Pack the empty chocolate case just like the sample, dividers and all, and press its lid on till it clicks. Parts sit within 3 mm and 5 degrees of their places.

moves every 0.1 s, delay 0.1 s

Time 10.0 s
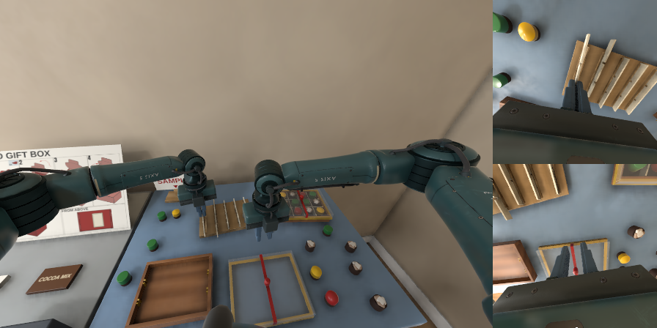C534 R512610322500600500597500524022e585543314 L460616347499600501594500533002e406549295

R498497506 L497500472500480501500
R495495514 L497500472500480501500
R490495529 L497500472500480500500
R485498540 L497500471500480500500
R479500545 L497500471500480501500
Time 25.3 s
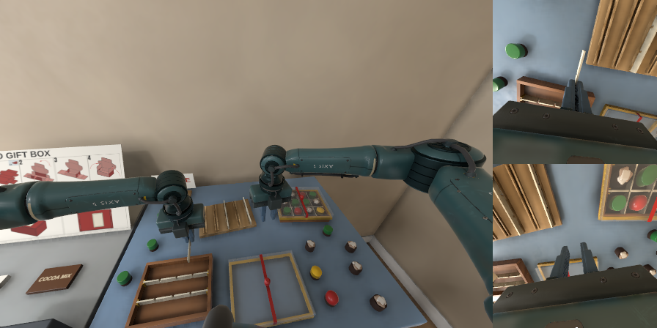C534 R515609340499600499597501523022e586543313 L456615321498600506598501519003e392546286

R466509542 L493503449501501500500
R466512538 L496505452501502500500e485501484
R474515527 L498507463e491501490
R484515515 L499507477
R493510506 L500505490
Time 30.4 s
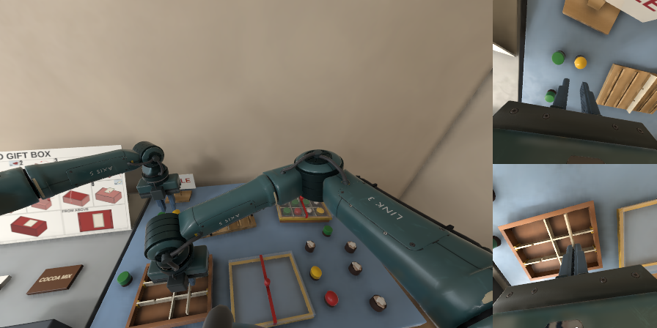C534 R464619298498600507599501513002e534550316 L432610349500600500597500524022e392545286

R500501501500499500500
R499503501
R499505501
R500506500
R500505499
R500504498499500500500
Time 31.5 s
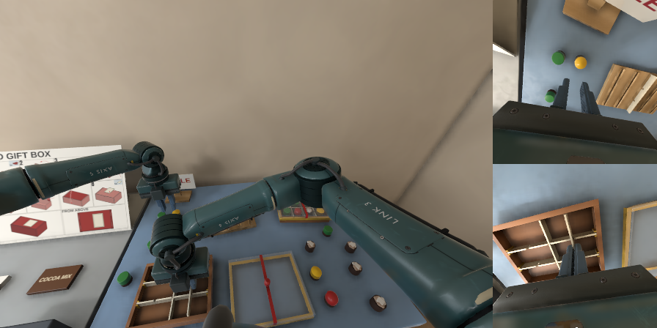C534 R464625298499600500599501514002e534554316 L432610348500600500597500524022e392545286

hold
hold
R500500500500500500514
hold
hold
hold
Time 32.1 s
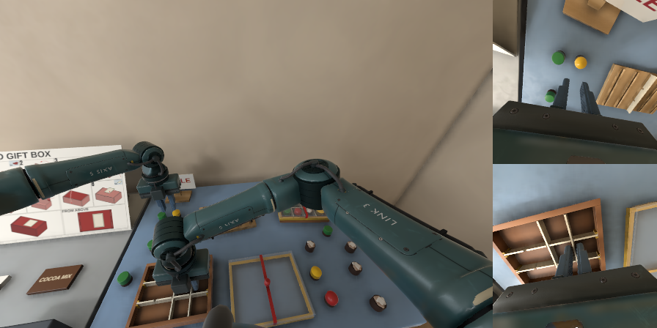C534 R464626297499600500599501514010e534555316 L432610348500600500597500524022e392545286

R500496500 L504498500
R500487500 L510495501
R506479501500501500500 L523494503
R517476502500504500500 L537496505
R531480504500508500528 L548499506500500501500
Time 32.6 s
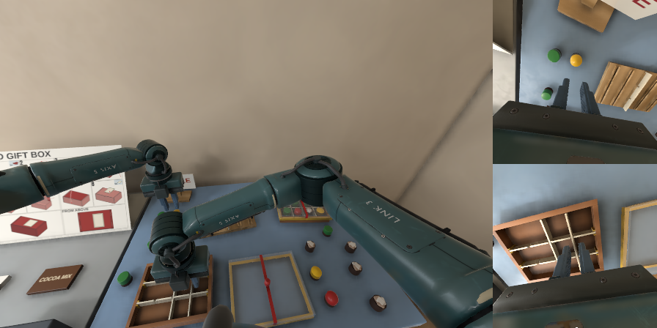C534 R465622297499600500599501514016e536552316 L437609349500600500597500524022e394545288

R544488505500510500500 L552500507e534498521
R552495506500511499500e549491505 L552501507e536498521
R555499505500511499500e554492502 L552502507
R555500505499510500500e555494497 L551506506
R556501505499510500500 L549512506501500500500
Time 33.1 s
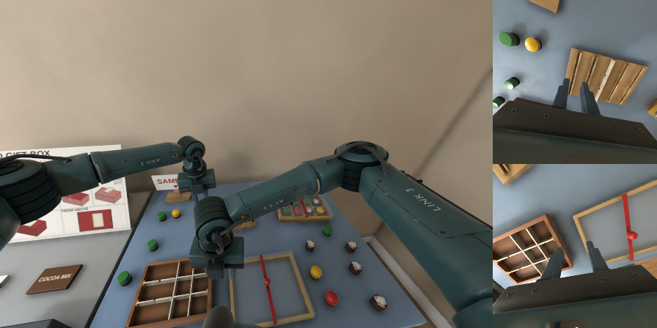C534 R487615300499600501600501497044e558546319 L463608353499600500597501524022e412544298

R556500506500511499500 L539515505
R555500506500511499500 L523517503
R554500506500511499500 L510514501
R554500505499510499500
R555500505500510500500
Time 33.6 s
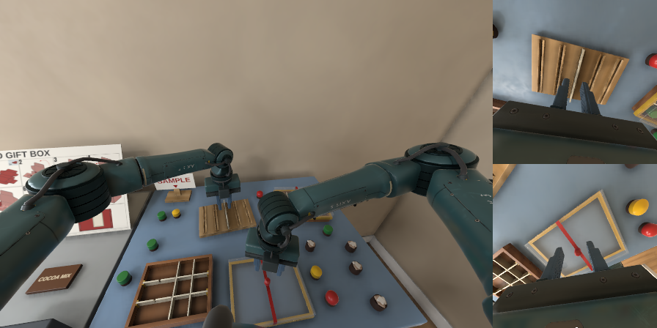C534 R513615303499600500598501479044e589544312 L479615355499600501597501525022e427548302

R555500505500511500500
R555501505500511499500e549496456 L500500500
R555500506500510499500e544496452
R555500506500510499500e540499448
R555500506499511499500e535501447
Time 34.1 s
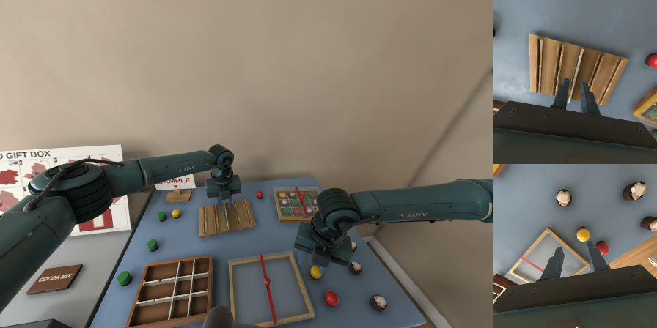C534 R545615305499600500591501460044e616544290 L480616355499600501597501524022e427549302

R554501506500511500500
R553501506500510500500
R546503504500509499500
R533505503500507499500
R518505502500504499500
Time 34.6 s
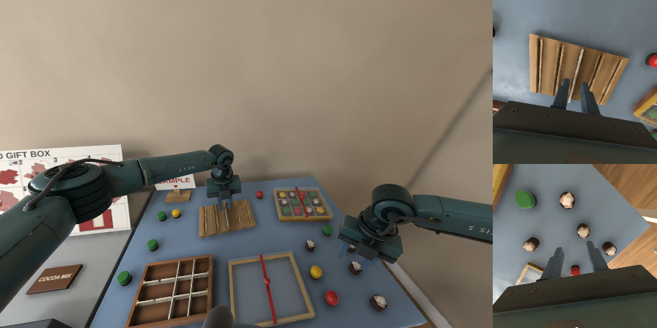C534 R572616308499600500582501443044e630544263 L479616355499600501597501524022e427549302

R507502501
hold
hold
L500511500
L500520500
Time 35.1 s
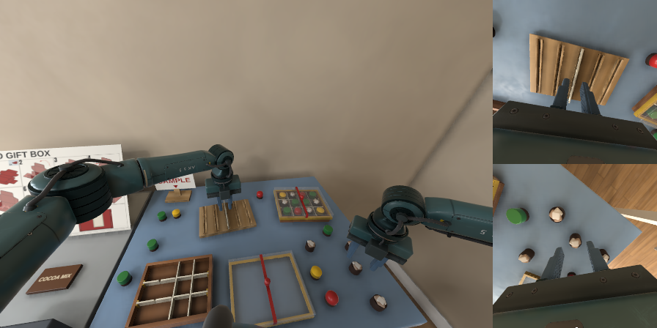C534 R577617309500600500580500441044e631545260 L480616355499600501597501524022e427549302

L500520500
L500512500
L500506500
hold
hold
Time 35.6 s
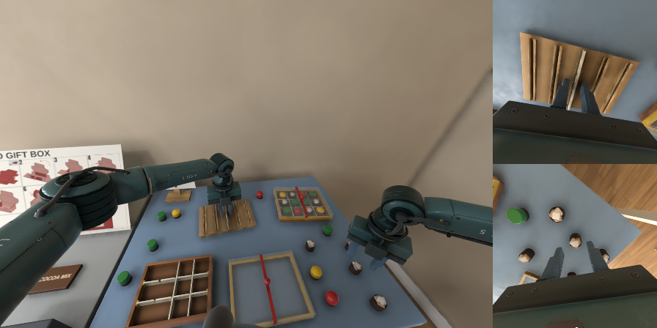C534 R577617309500600500580500441044e631545260 L479623355499600501597501524022e428553302

L500500499500500500478
hold
L500500500
hold
L500498500
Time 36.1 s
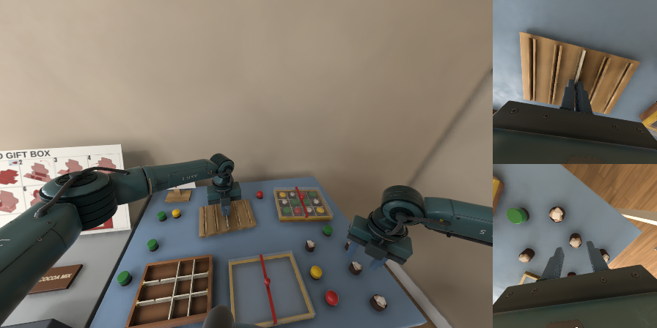C534 R577617309500600500580500441044e631545260 L480623355499600501597501524003e428553302

L500488500
L499479498
L492480487
L483488473501501500500
R500500500 L475494462501502500500
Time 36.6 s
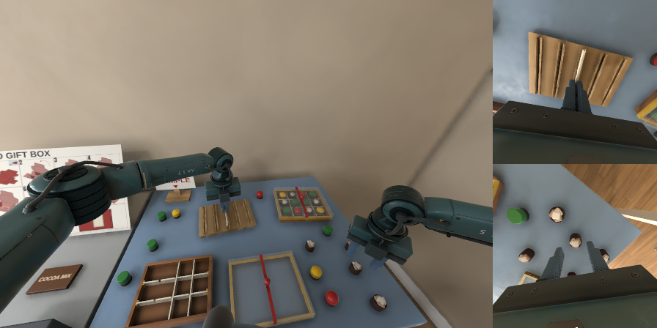C534 R577617309500600500580500441044e631545260 L479618354499600501597501524002e424549302

L472498455501502500500
L470499452
L470500450501501501500
L470500450501502501500
L470500451
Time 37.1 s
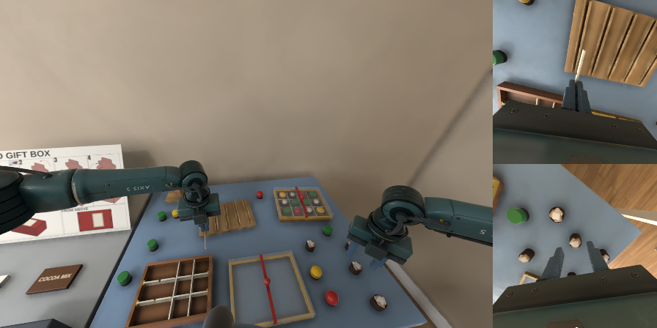C534 R577617309500600500580500441044e631545260 L464616330499600504598500522002e400545292

L470500451500502500500e463494470
L470501451501502501500
L470502451501502501500
L472504455
L479507466500501500500
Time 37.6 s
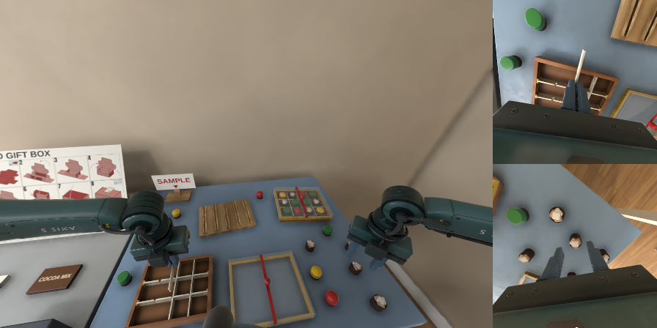C534 R577617309500600500580500441044e631545260 L449616304498600507598501518002e381543275

L487509479
L494506490
hold
hold
hold
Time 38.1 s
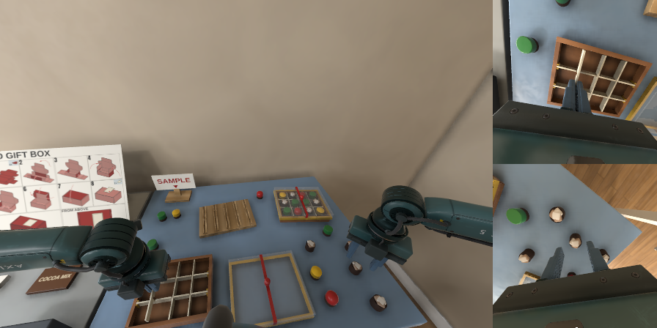C534 R577617309500600500580500441044e631545260 L442619294498600507598501517002e375545266

L500501500501501500500
L501502500501502500500
L501505500
R500501500 L500506500
R501508501 L500505499
R502515500 L500504498
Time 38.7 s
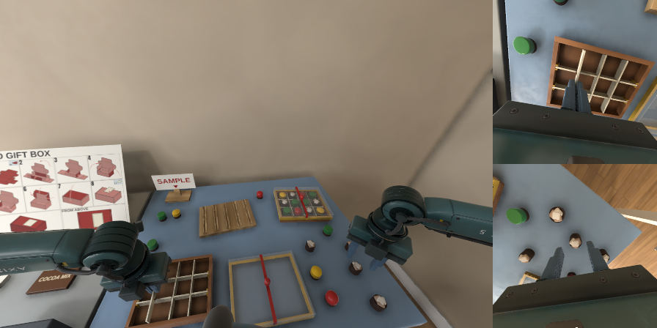C534 R577617309500600500580500441044e631545260 L442621294498600508599501516002e375546266

R501517500 L500505498496500500500
R500514499 L500508499493500499500
R500509500 L500511500494500499500
R500506500 L500511500
L500507500
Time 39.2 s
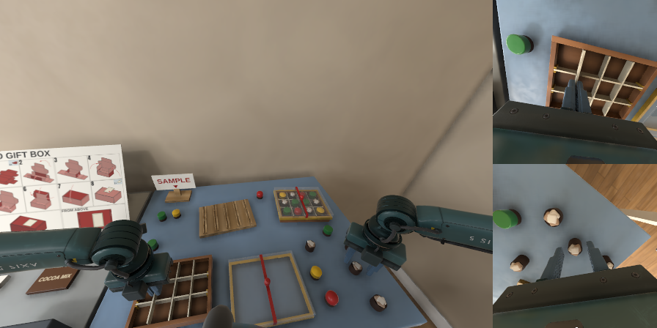C534 R577624309500600500580500441044e630545261 L442624294499600501599501516002e376547267

L500503500
hold
hold
R500500500500500501478 L500501500501500500514
hold
R500500500500500500500
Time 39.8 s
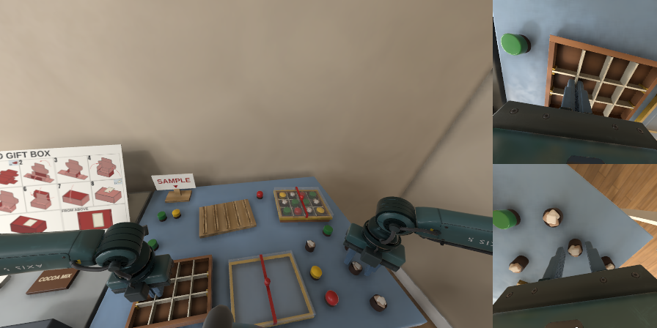C534 R577625309499600500580501441034e630546262 L443626294499600501599501516008e376548267

L500500500500500500500
R500500500
hold
R500495500500500500495 L500495501
R500487500 L500487501
R497477500 L499481502500497500500
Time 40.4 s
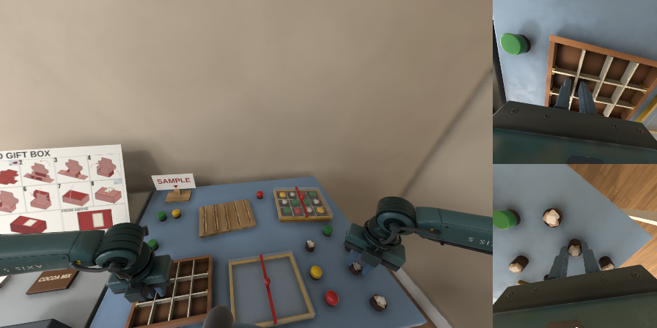C534 R577624309499600500580501441026e630545261 L443625294499600501599501516016e376548267

R490470499 L497479505499492499500
R477470498 L493482511498487498528e497489496
R462476497 L489487519497484498500
R452485496e485492545 L486492524497483498500e498496498
R447493495e477490552 L484496526497483498500e499499499
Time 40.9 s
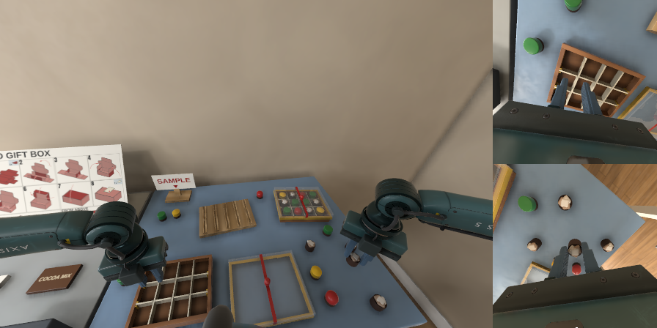C534 R568611308499600500580501441026e629544266 L440616298501600499595499532031e374543265

R446498494500501500500 L484499526497483499500
R447500494 L484500527497483499500
R446500494 L485500527498482498500
R446500494 L485501526498482498500
R446500494e451498544 L485501526498483498500
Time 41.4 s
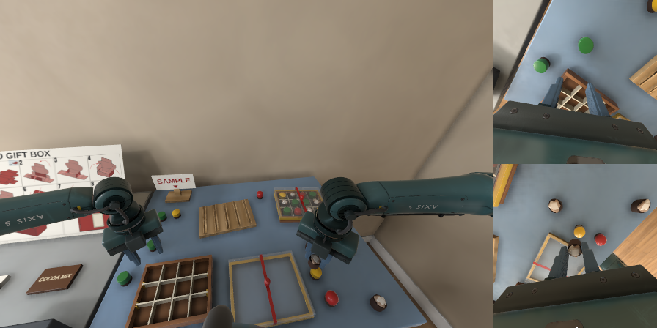C534 R543609305500600500580500440026e613541294 L432615310505600495582499557044e375543265

R446500494e445497540 L485502526498483499500e503500508
R446500495 L487503522498485499500
R445500495 L491504515499490499500
R446501494 L495505508499494499500
R446500494
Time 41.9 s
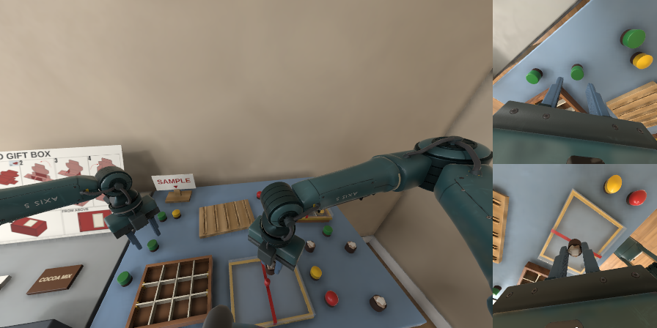C534 R512610302500600500580500440026e584541314 L425616323510599493561500579044e376544268

R446500495501501501500
R446501495e444502507
R446502495e445501503
R447503495
R456506495 L500500500
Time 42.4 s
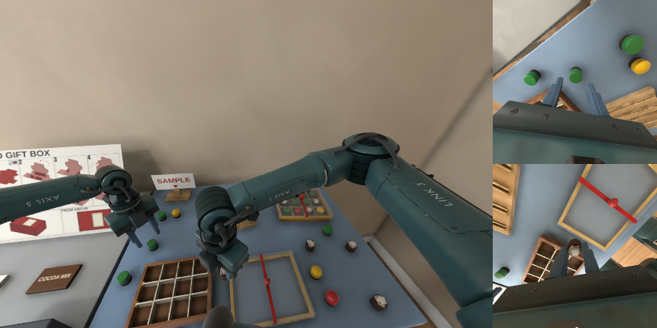C534 R483609299500600500579500439026e554542319 L425616324510599493559500580044e377544269

R470509497
R484509499
hold
hold
hold
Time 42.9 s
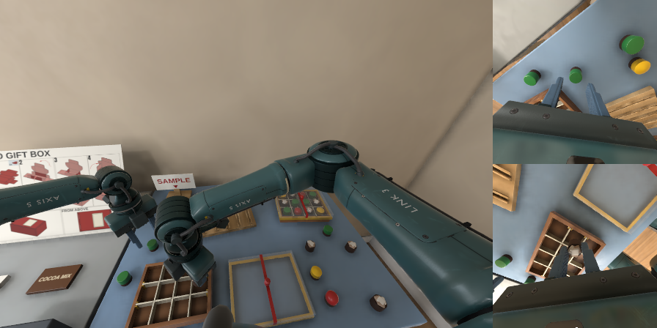C534 R469613298500600500579500439026e540546318 L424617324510599493559500580044e377545269

R500500500
R500502500 L500501500
R499511501500499500500 L499507501
R499521501500498500500 L499513501
R499524500500498500500 L499515501
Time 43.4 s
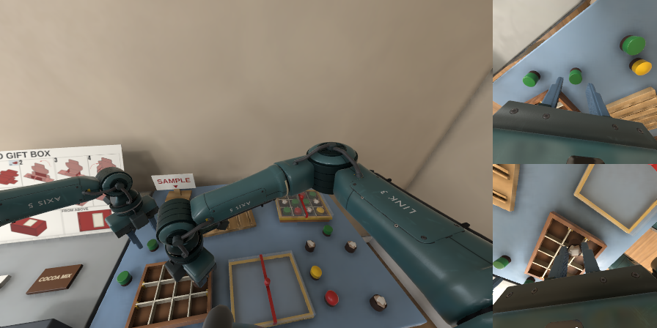C534 R469616298500600500580501440026e540546318 L424618325510599493559500580044e377545269

R499519500 L500514501
R500511500 L500510500
L500506500
L500503500
R500500500
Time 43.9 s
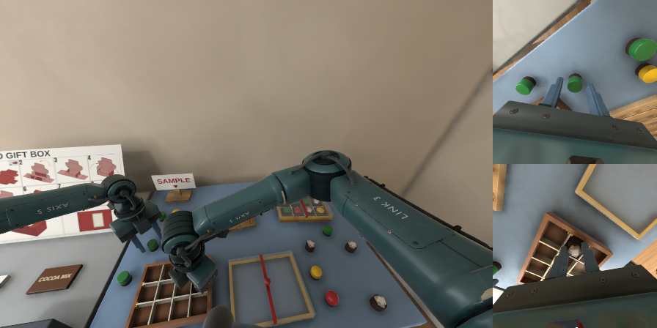C534 R469623298499600500581501441026e539551317 L424624325510599493559500580044e377548270

hold
R500500500500500500511 L500500500500500500478
hold
hold
hold
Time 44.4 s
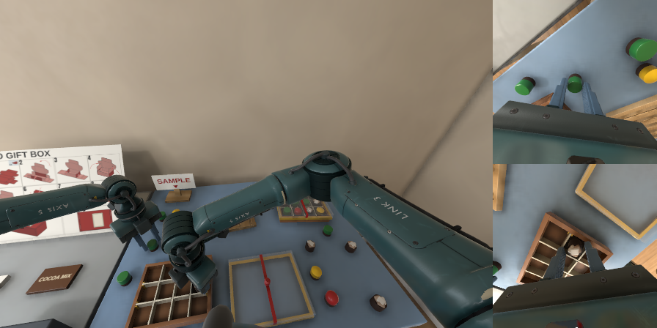C534 R469623298499600500581501441037e539551317 L424624325510599493559500580029e378548270

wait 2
R500499500 L500498500500500500496
R500491500 L500491500
R502484501 L501482499
R514482506 L503474491
R528486511500500500507 L507471480500499500500
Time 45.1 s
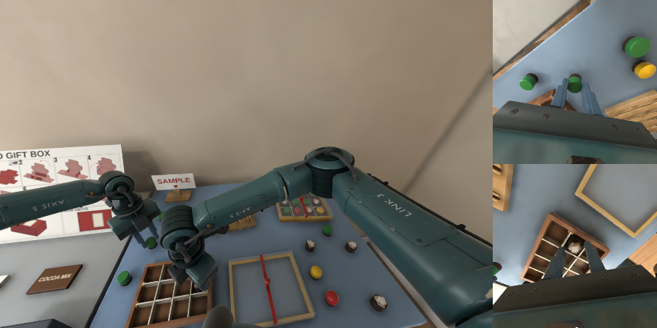C534 R470618298499600500581501441037e540549318 L425619324510599493559500580026e377546269

R541491517 L512477465
R549497520e528495502 L516486453e488491478
R553500521e555494498 L518494447499499500500
R554500522 L519498445
R554500522 L520500446499499500500
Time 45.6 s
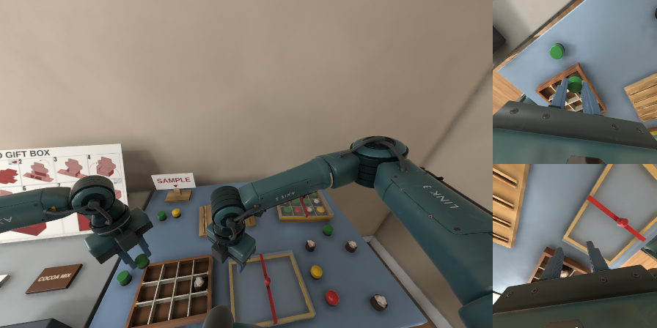C534 R493615308499600501581501441044e562544319 L432610303510599493558499581026e371541259

R554501521 L518502448
R553500521 L513504460
R553500522 L509505474
R553500522499500499500 L505504488
R553500522 L501501496500499500500
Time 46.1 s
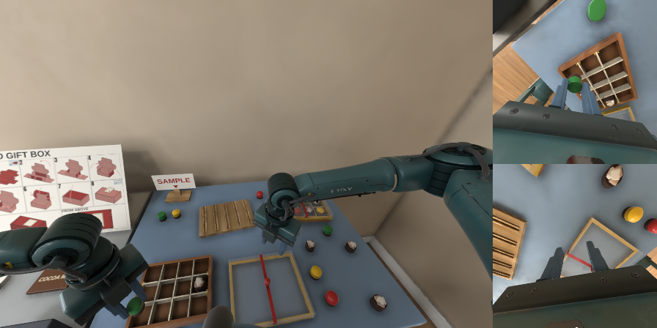C534 R521615319499600501581501441044e591543311 L439612283510599493558500582026e368543252

R553501522
R553501521e533495472 L500500500
R553500521e530496472
R553499522
R553501521
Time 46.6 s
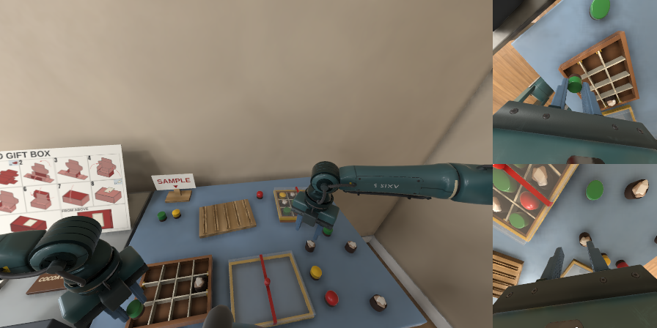C534 R549615330499600500581501441044e611542296 L439613282510599493557500582026e368544251

R549502520
R537504516
R524505510
R512504505
hold
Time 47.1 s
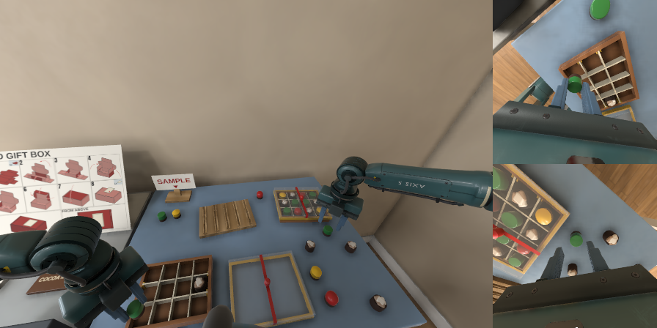C534 R568617338499600500581501441044e619543286 L439613282510599493557500582026e368544251

hold
hold
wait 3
R499500500
hold
hold
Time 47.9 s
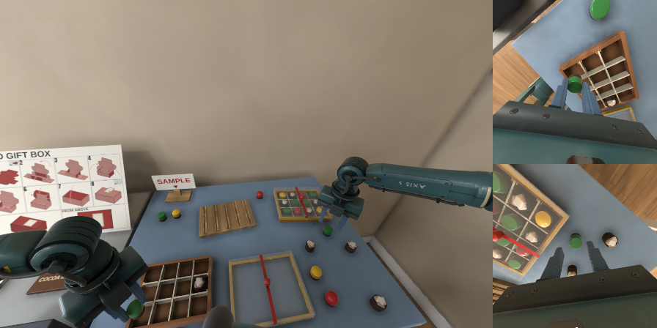C534 R569617338500600500581500441044e619543286 L439613282510599493557500582026e368544251

hold
R501507500 L500512501500501499500
R502514500 L500523501499502499500
R502517500 L500524501
R501514500 L500518501
R500510499 L500511499
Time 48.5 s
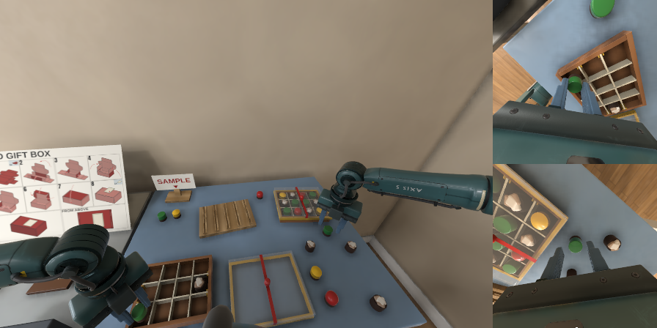C534 R569622338500600500581500441044e618545287 L439620283511599492558500581026e369546253

R500506500
L500501500
R500501500
R500500500500500500478 L500500501500500500511
hold
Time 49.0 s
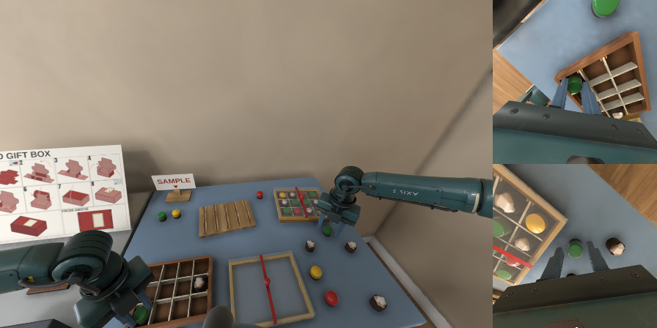C534 R569625338500600500581500441044e618546287 L439623282511599492558500581026e369548253

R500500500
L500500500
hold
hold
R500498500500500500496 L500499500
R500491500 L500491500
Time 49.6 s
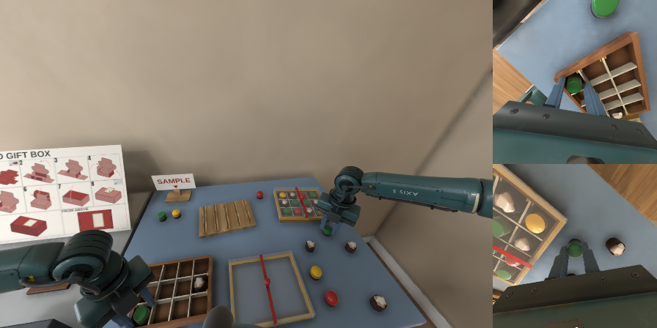C534 R569625338500600500581500441026e618546287 L439623283511599492558500581037e369548253

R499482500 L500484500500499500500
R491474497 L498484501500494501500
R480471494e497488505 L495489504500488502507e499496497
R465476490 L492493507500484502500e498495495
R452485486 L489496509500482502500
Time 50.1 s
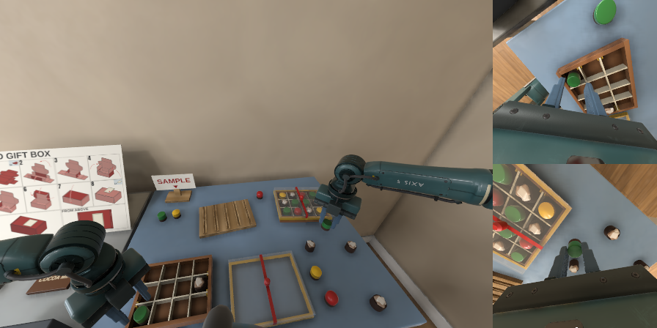C534 R564614337499600501581501441026e618542287 L438616284510599493549501587042e368545252

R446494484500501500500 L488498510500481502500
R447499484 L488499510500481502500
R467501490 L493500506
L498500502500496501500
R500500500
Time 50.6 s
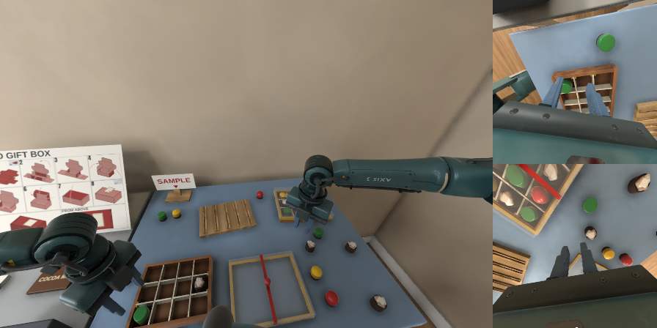C534 R542611330500600500580500440022e608541299 L433616288509600496523502597044e368544248

hold
hold
R506500502500500500522 L500500500500500500500
R514500504
R524500507
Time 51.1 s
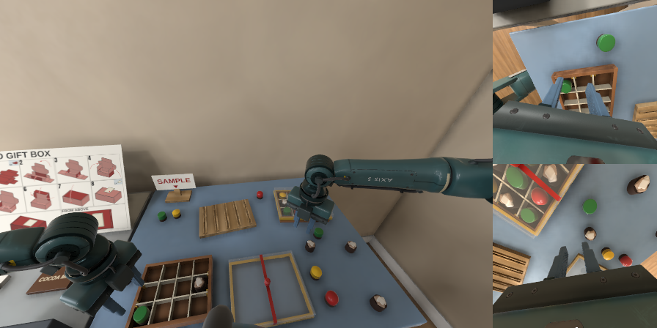C534 R543611330500600500580501440032e608541298 L433615288508600496523502597044e367545249

R532501510
R535506511
R532511510
R522514506
R511513503
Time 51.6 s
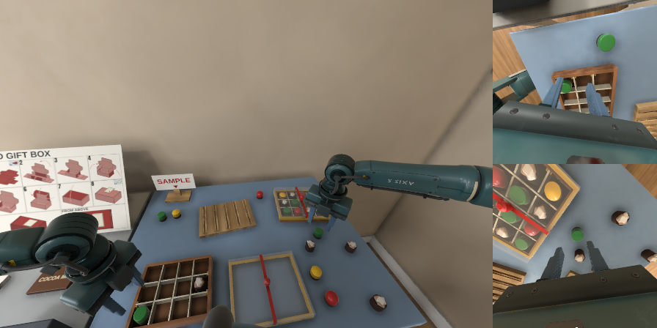C534 R559614335499600500580501440044e616542291 L433615288508600496523502597044e367545249

R503508501
hold
hold
R500500500
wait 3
R501500501
hold
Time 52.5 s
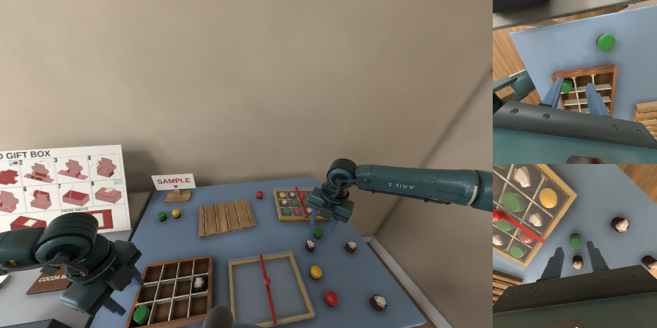C534 R560617336500600501580501440044e616544290 L433615288508600496523502597044e367545249

hold
hold
R500511500
R501521500
R501521500
R500513501
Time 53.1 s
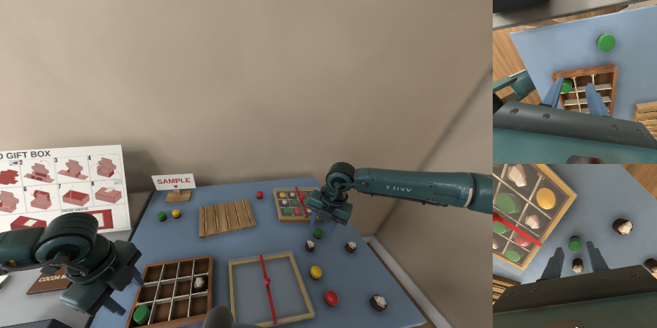C534 R561621336500600500580500440044e616545290 L433615288508600496523502597044e367544249

hold
hold
R500500500
R500500500500500500478
hold
hold
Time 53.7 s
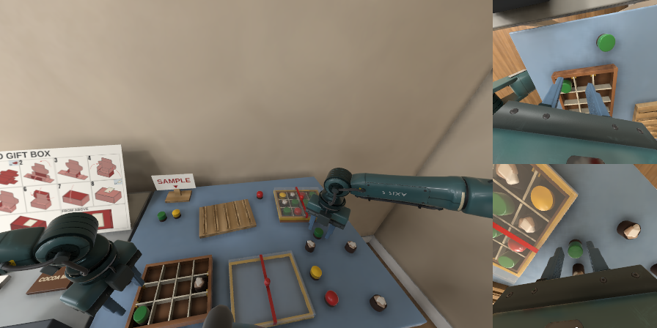C534 R561625336500600501580501440042e615546291 L433615288508600496523502597044e367545249

hold
hold
hold
R500495500 L499500501500498500500
R500487500 L497500502500496500500
R496478499e502490499 L494500505500492501500
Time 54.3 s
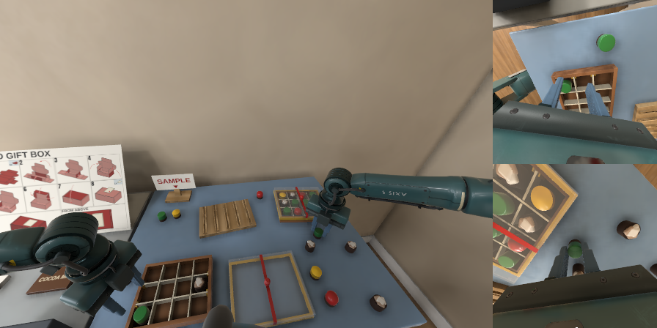C534 R561624336500600500580500440026e615546291 L433615288508600496522502598044e367544249

R489472496e499488501 L491500507500486502500
R476473493e492489509 L489500509500483502500
R462481489 L488500510500482502500
R453490486 L487500510500482502500
R450495485 L488500510500482502500
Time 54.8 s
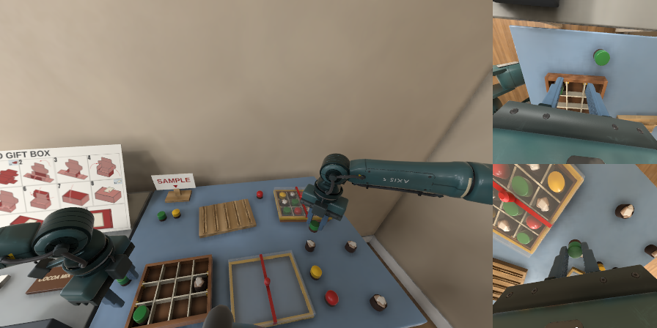C534 R551612333500600501580501440026e613541294 L428615292507600498498502600044e367544247

R449499484 L488501510500482502500
R448500484 L488501510501481503500
R448500484e463499526 L488501510501482503500
R449500484e459499524 L488501510500482502500e501497500
R449500485e458500522 L488501509500482502500
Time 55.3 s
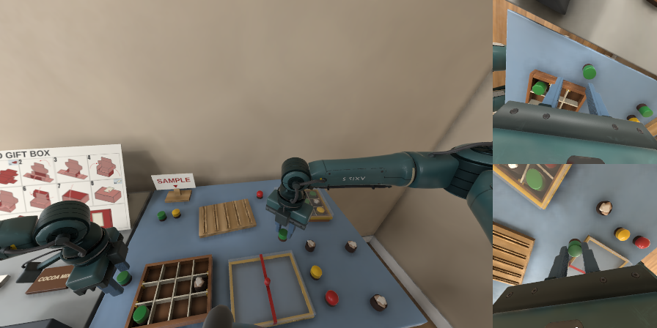C534 R524610325500600500580500440026e595541308 L422615297503600500465501594044e367544246

R449500484500500501500e455501520 L489502509500482502500
R449500484e453502516 L491504507500485502500e501499502
R449500485e451502513 L493504506501489502500e501503501
R449501484e450504510 L496504502500494501500
R449498485e449503507 L499500501500497500500
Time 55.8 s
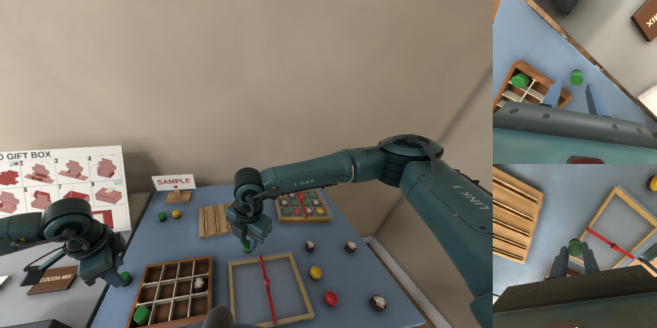C534 R498612317500600500580500440026e571542318 L417617301499600500440499580044e367544247

R450500484e450504504 L500500500
R450502485e450504500
R457503487
R470504491
R483504495
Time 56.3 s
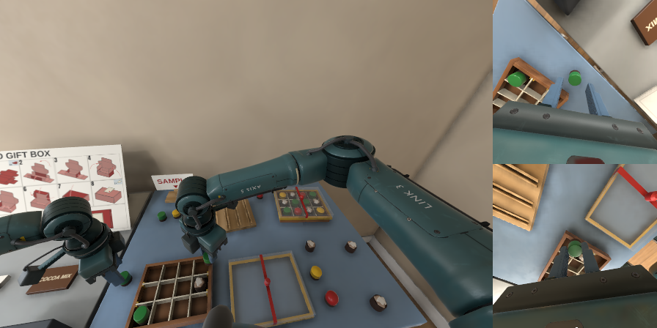C534 R472612309500600500580500440026e545544319 L416617301499600500438499578044e367544247

hold
hold
hold
hold
R500510501 L500507500
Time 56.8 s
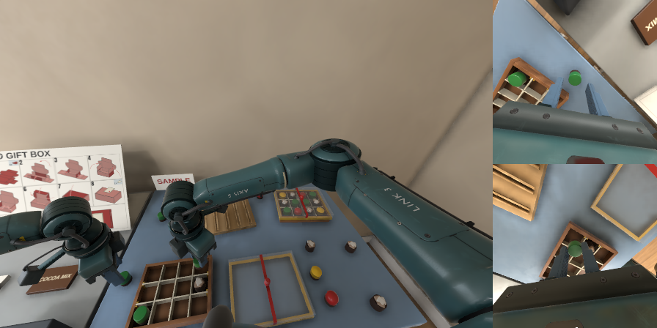C534 R468613308499600500580500440026e541545318 L416617301499600500438499578044e367544247

R499519502500499499500 L500514500
R499521502 L500516500
R499517501500499500500 L500513500
R500510500 L500510500
R500505500 L500507500
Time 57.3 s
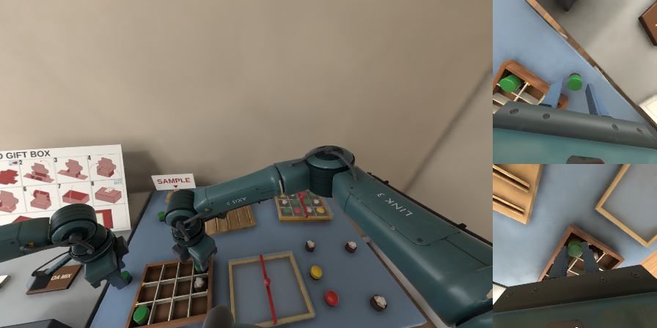C534 R467620309500600500581500441026e539549318 L416623301500600500438499578044e367546248

R500501500
hold
hold
R500500500500500500511 L500500500500500500478
hold
